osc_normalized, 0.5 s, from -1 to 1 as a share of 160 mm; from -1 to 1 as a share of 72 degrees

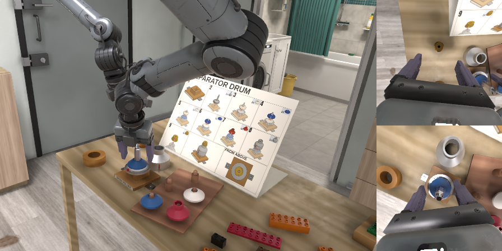R 331 3 78, 25 17 -95, 58 -81 1, 70. L 426 168 132, 32 -7 -94, -20 -98 0, 84. Base. Camera -156 -654 537, 67 63 -40, 70 -71 6

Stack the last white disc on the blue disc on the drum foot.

[0.062, -0.277, 0.458, 0.005, 0.000, -0.105, -0.48, 0.000, 0.000, 0.000, 0.000, 0.000, 0.000, -0.78, 0.000, 0.000, 0.000]
